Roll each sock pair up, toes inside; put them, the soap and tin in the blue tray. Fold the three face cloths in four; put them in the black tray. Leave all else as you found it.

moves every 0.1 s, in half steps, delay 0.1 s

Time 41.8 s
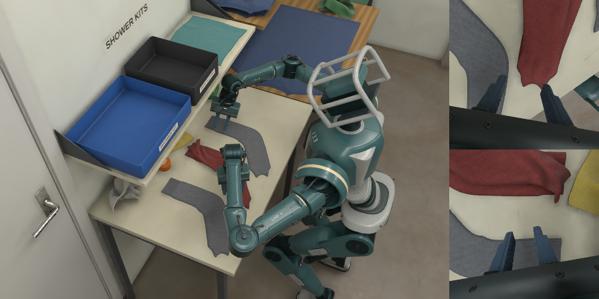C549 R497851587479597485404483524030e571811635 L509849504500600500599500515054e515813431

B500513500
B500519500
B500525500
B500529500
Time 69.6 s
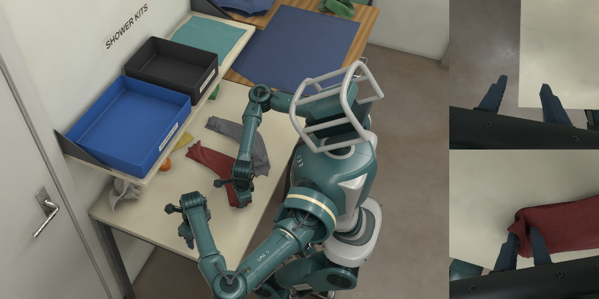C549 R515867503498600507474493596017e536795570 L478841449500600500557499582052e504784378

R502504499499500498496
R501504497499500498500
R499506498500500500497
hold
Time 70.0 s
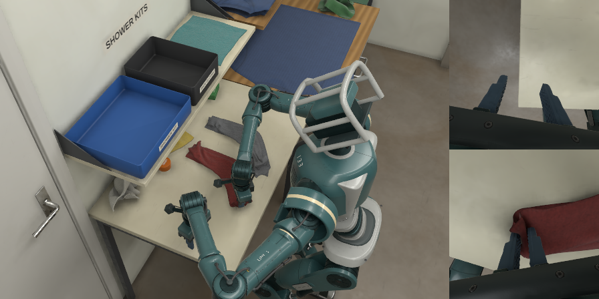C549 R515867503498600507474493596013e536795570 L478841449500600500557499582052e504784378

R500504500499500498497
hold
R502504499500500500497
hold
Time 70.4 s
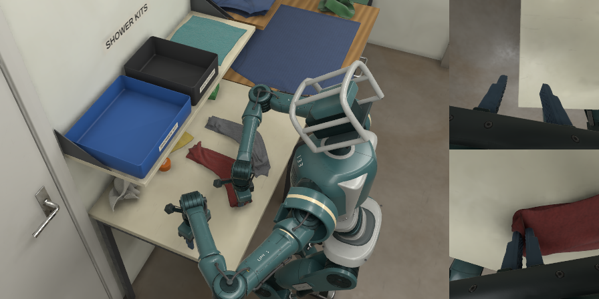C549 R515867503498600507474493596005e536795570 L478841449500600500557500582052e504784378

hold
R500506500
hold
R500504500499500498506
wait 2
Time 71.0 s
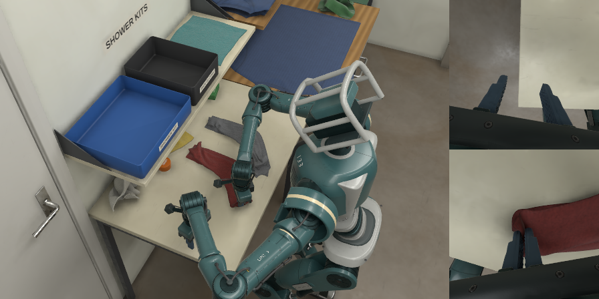C549 R515867503498600507474493596005e536795569 L478841449500600500557500582052e504784378

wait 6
R500498500493500499500
R500494500483500497500
R499488503475500494500
R499484503470500492500
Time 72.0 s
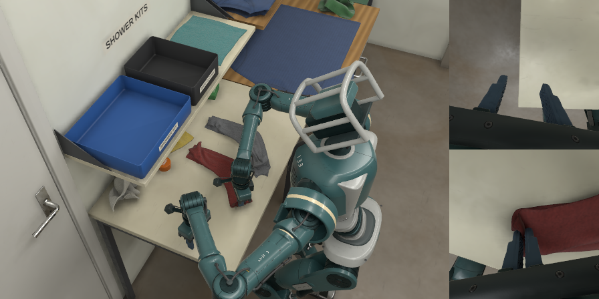C549 R515866503500600501474499597005e537796572 L478841449500600500557499582052e504784378

R499480503465500492500
R500480504465498492500
R499484507465500492500
R497488508467500491500
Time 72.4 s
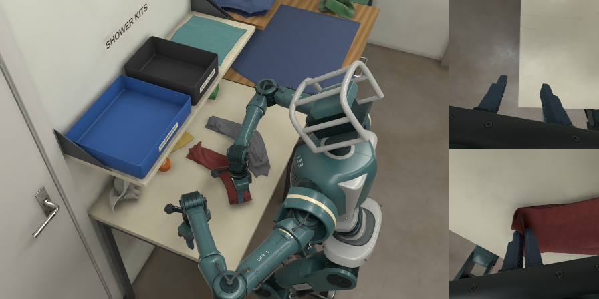C549 R515863504505597478474523594005e544799583 L478841449500600500557499582052e504784378

R496492511467500491500
R494494511465500492500
R495494513464500490500
R497494512466500489500
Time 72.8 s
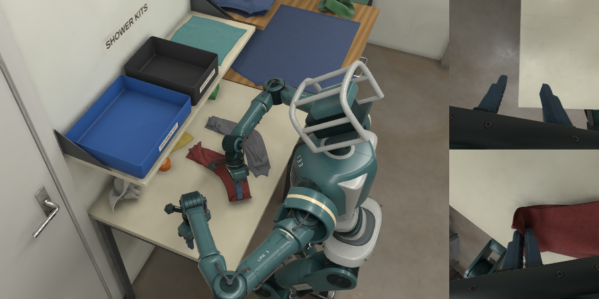C549 R514861506511588455476547585005e553806591 L478841449500600501557499582052e504784378

R495494513467500491500
R494498516465500492500
R493504519465500492500
R494510520467500491500
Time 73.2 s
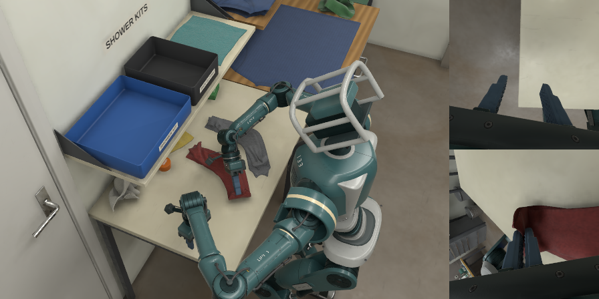C549 R513860509517574435480568571005e560814595 L478841449500600500557499582052e504784378

R495510518474500492500
R495508513480500496500
R499504507490500498500
R501502502
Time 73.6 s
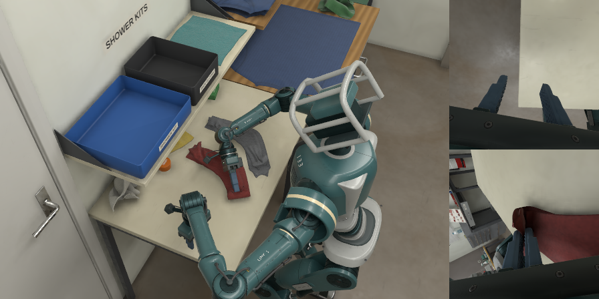C549 R512861512521559422484580557005e565821595 L478841449500600500557499582052e504784378

hold
hold
R500500500500500500513
hold
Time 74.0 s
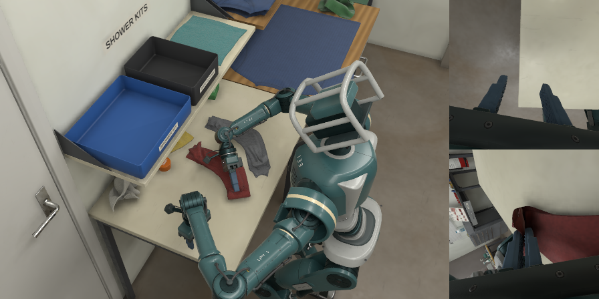C549 R513862513521557421484582555005e565821595 L478841449500600500557499582052e504784378

hold
hold
hold
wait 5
R498496510502500499500
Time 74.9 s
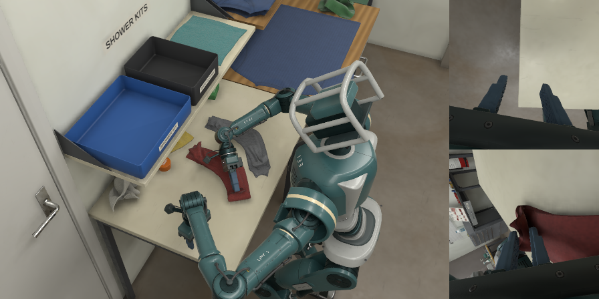C549 R513862513521557421485582555018e565821595 L478841449500600500557499582052e504784378

R494490520506500499500
R492482526514500502500
R493478523522500505500
R498476514528500507500
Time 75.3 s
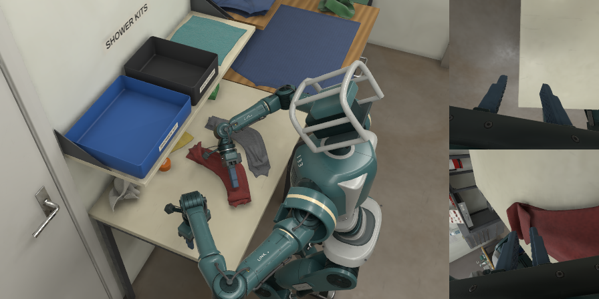C549 R511860516521561424484579559018e565818596 L478841449500600500557500582052e504784378

R500478504530500508500
R501480497533500509500
R501482497533498509500
R501484497528498507500
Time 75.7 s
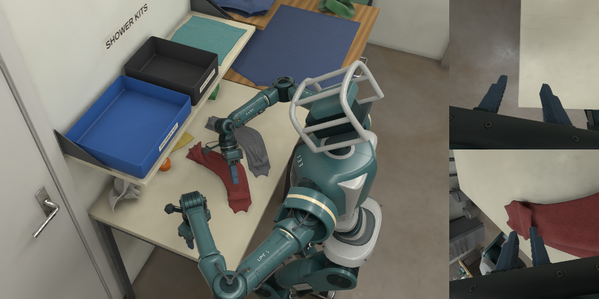C549 R511854518516579441480561577018e561809598 L478841449500600500557500582052e504784378

R501488497520500506500
R500494500
hold
hold
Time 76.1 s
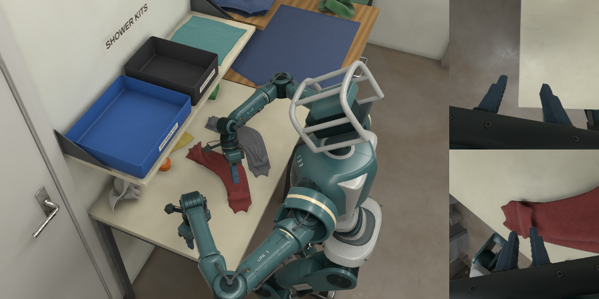C549 R511852518513586451477550583018e558803597 L478841449500600500557499582052e504784378

hold
R502502490507500501514
R504506480516502501500
R508510470524502504500
R509512463532504507500
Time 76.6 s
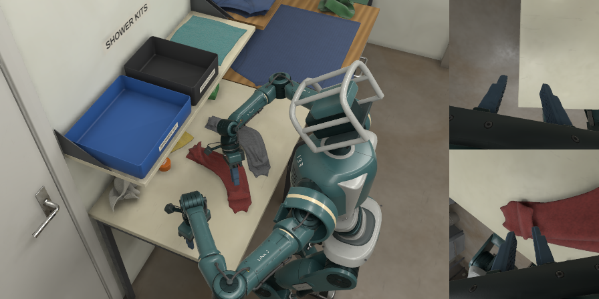C549 R511853516512589456478546586030e556802595 L478841449500600500557500582052e504784378

R510512460535504508500
R507512459535504508500e444460442
R508512461535504508500e445462435
R509514463535504508500
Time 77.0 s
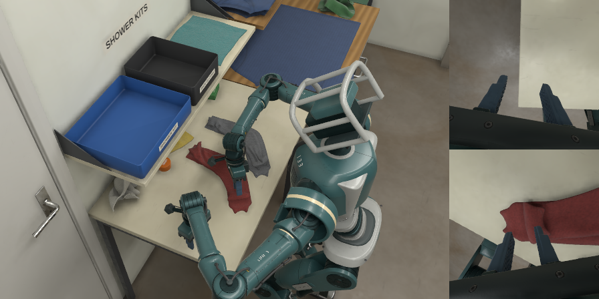C549 R513855509507597475478526594032e545795585 L478841449500600500557500582052e504784378

R508526465529504506500
R507540472525502506500
R505544482515502504500
R502536490507500501500
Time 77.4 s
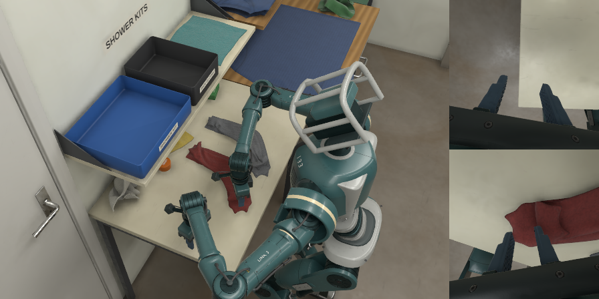C549 R514859501501600498480502598032e536792571 L478841449500600500557500582052e504784378

R501520497
R500508500
hold
hold
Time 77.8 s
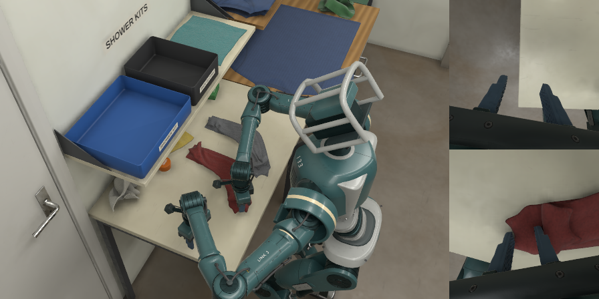C549 R515866499500600504480496598032e535794567 L478841449500600500557500582052e504784378

hold
R500500500
R500504500
R500506500
R500506500
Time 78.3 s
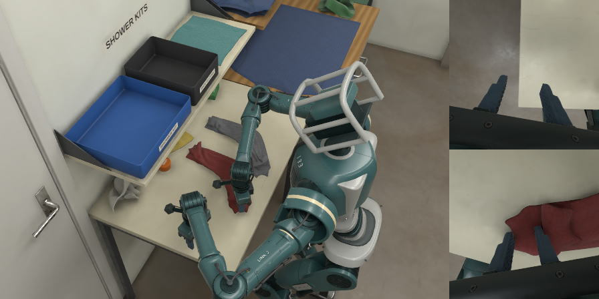C549 R515866499500600504480497598032e535794568 L478841449500600500557499582052e504784378

R500504500
R500504500
R500506500
hold
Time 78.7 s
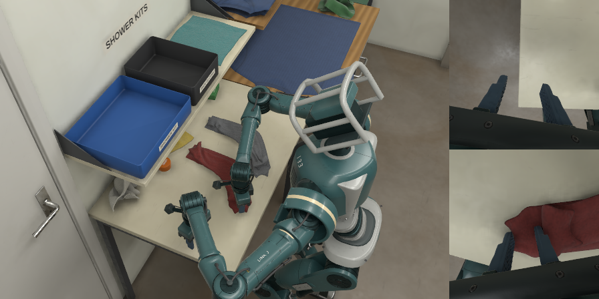C549 R515867499500600504480497598032e535795568 L478841449500600500557499582052e504784378

R500504500
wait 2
R500504500500500500496
hold
R500504500500500500496
hold
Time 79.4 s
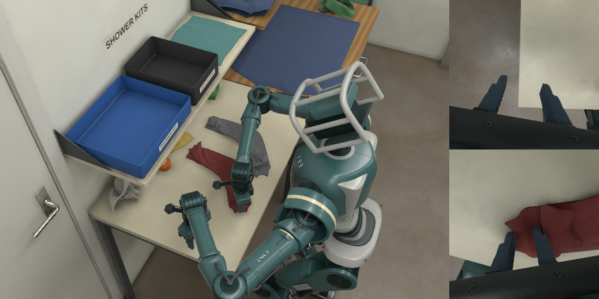C549 R515867499500600504480496598028e535795567 L478841449500600500557500582052e504784378

R500506500500500500496
hold
R502504499500500500496
hold
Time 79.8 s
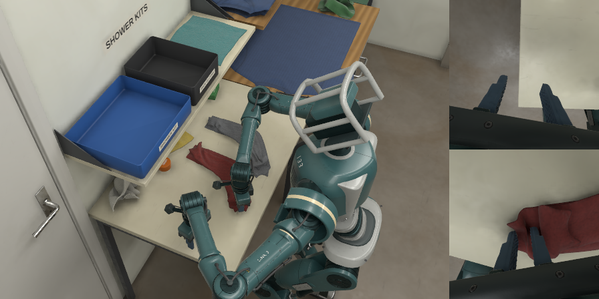C549 R515867499500600504480496598021e535795567 L478841449500600500557500582052e504784378

R502504499500500500496
hold
R501504502499500498497
hold
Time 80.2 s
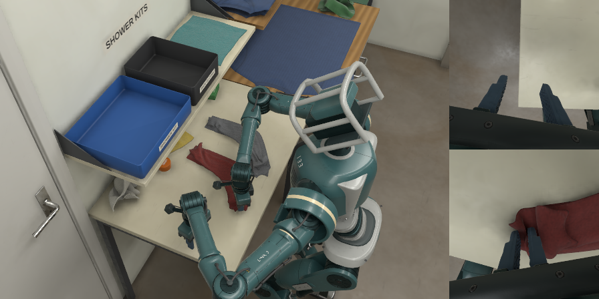C549 R515867499499600504480496598013e535795567 L478841449500600500557500582052e504784378

R500506500500500500497
R502506499500500500500
R502504499500500500497
hold
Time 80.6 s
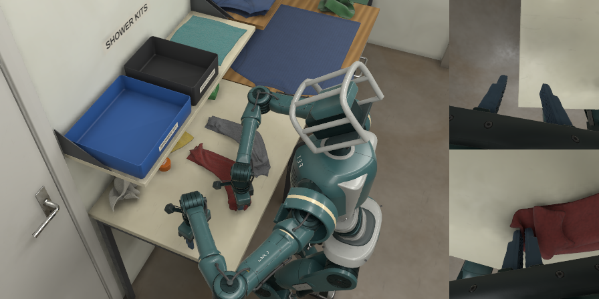C549 R515867499499600504480496598006e535795567 L478841449500600500557500582052e504784378

hold
R501506502
hold
R501504502499500498506
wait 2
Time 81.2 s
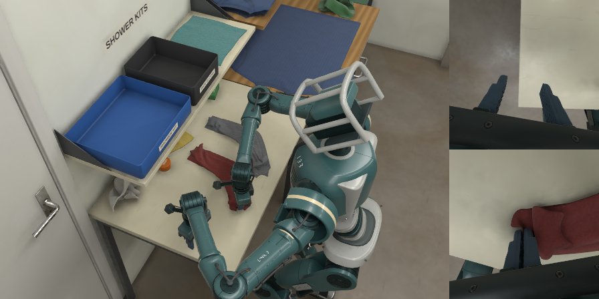C549 R515867499499600504480496598003e535795567 L478841449500600500557499582052e504784378

hold
hold
R500494500493500499500
R501486502485502496500
R501476502475502494500
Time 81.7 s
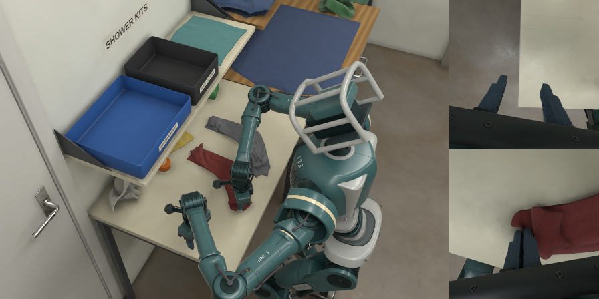C549 R515866499500600500480500598003e535795568 L478841449500600500557499582052e504784378

R500468504469502495500
R497468508464502495500
R497476512464500493500
R497484517464500493500
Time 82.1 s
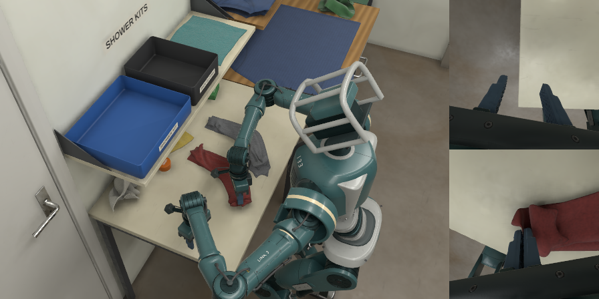C549 R515860501505597477482523596003e541797579 L478841449500600500557499582052e504784378

R496488520464500495500
R494490520464500495500
R494492520465500492500
R495492522465500492500
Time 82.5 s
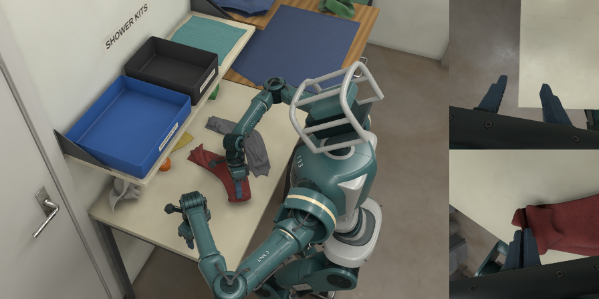C549 R514858505509588453483548586003e551804590 L478841449500600501557499582052e504784378

R495494527464500495500
R492500530464500493500
R491508533465502492500
R493514536469502495500
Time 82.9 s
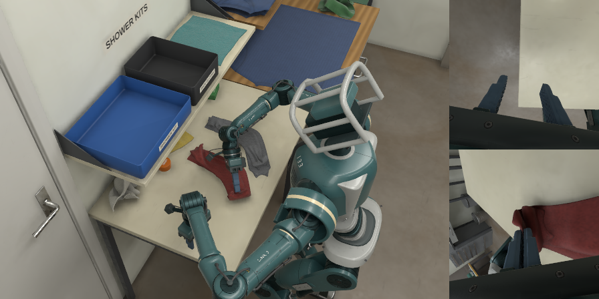C549 R513857510513574434486567573003e561812596 L478841449500600500557499582052e504784378

R493518536477500498500
R494518529486500498500
R496514520
R499508512
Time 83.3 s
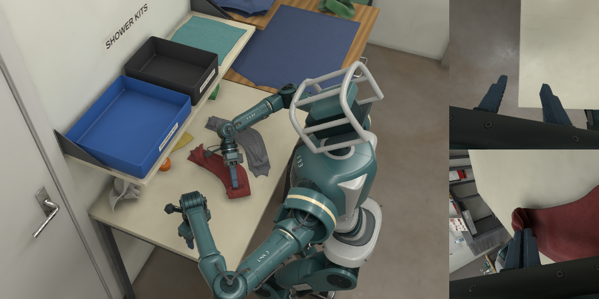C549 R511861517515560422489580559003e567819598 L478841449500600500557499582052e504784378

R500504504500500500500
hold
R500500500
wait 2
R500500500500500500510
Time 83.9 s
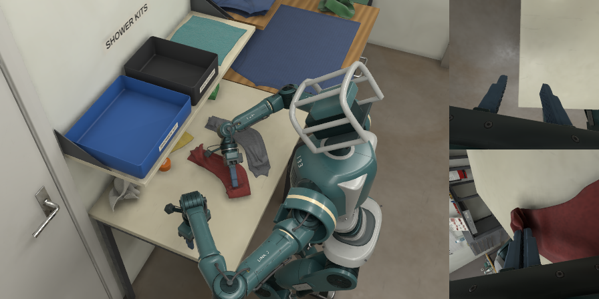C549 R511862518515560422489580559003e568819598 L478841449500600500557499582052e504784378

hold
hold
hold
hold
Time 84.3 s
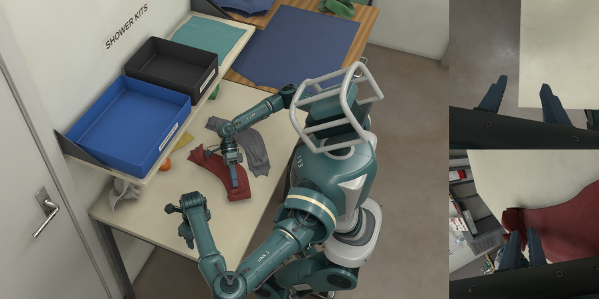C549 R511862518515560422489580559013e568819598 L478841449500600500557499582052e504784378

hold
hold
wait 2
R498500505507498501500
R496500511515498504500
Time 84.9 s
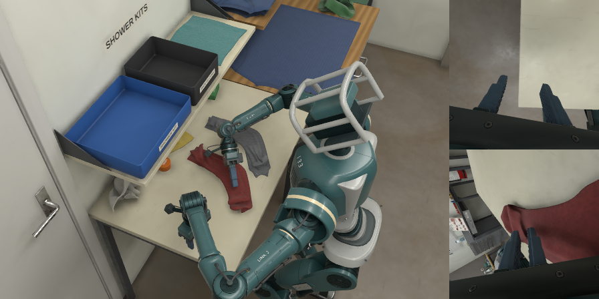C549 R511862518515560422489580559013e568819598 L478841449500600500557499582052e504784378

R495502518525500506500
R494502525531500505500
R494500525534498506500
R497498521536498507500
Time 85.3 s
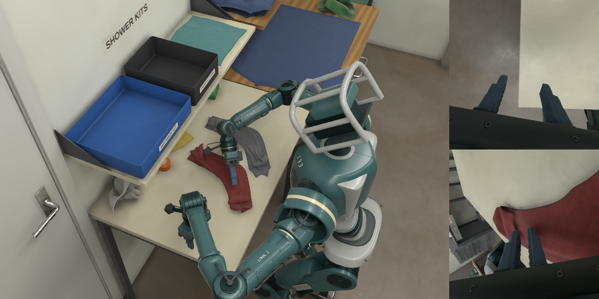C549 R510862521513571431486571569013e566814599 L478841449500600500557500582052e504784378

R499490512536500507500
R501482502536500507500
R502478495534500506500
R502476495534500506500
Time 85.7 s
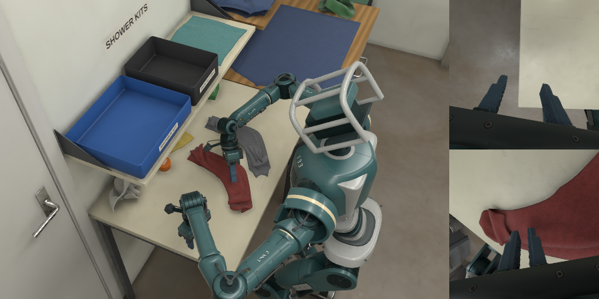C549 R510860525509588454482547587013e561805599 L478841449500600500557500582052e504784378

R502480495529500504500
R501486497521500503500
Re488478493
R500498500503500501500
